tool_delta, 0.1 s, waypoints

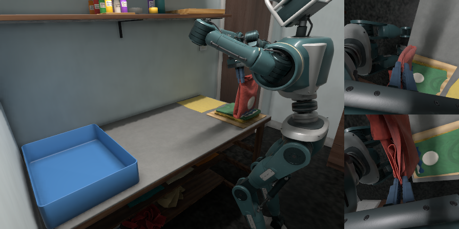R 462 275 1156, 16 97 -20, -60 26 75, 7. L 349 279 1057, 16 97 -18, -62 24 75, 6. Base. Camera 570, -1 40 92, 100 4 0

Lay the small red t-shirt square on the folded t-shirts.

R460505500502500498501 L460502501501499500499 B500500500
